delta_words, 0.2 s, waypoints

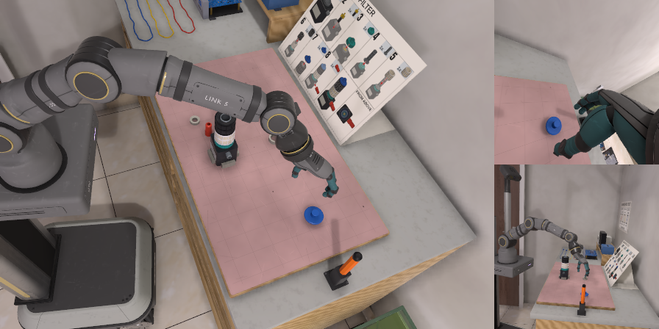R 206 709 421, 2 100 5, 88 0 -47, 64, tips 13 1 105, 18 77 105, 4 77 105. Camera 856, 8 84 54, 100 -9 0

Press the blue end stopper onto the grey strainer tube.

R right 35 down 59 near 29 tipnear 3 ccw 11 tipleft 1 open 1t500500500i500500500m500500500
